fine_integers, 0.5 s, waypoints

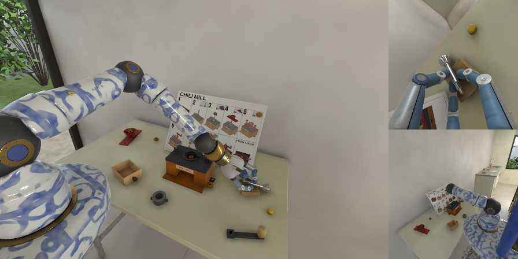R 558 -378 40, 33 -67 -67, -29 60 -75, 15, tips 0 -16 146, 13 8 146, -13 7 147. Base. Camera 7 -428 530, 77 43 -47, 50 -86 3
55775,-37765,4012,-6163,26377,-11807,1461,0,-1550,14642,1289,792,14644,-1341,732,14653,0,0,0

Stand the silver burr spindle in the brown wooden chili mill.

55783,-37761,3734,-6165,26376,-11805,798,0,-1041,14658,867,490,14642,-899,494,14643,0,-12,0
